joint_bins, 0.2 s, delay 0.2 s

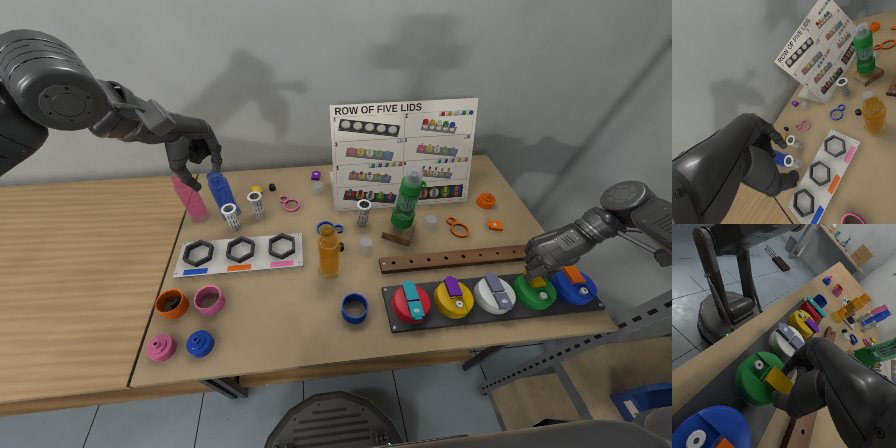R joints 41 72 -53 64 116 -89 -118, 345 -509 857, 1 0 -100, -20 98 -1, 13, tips 15 27 124, 15 66 125, 7 45 63, -10 42 56, -22 41 51. L joints 85 54 -66 112 76 -76 29, 474 179 1114, 0 0 -100, -88 48 0, 22, tips 15 -21 125, 15 -73 126, 7 -43 74, -10 -40 66, -21 -39 60. Torso joints 341. Base. Camera 74 -9 1429, 64 -7 -77, -11 -99 0

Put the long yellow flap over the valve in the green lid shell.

128 128 128 128 128 128 128 45 128 124 128 128 131 128 128 128 128 128 128 128 128 127 128 128 128 128 128 128 128 128 58 128 128 128 128 128 128 128 128 128 128 128 128 128 128 128 128 128 128 128
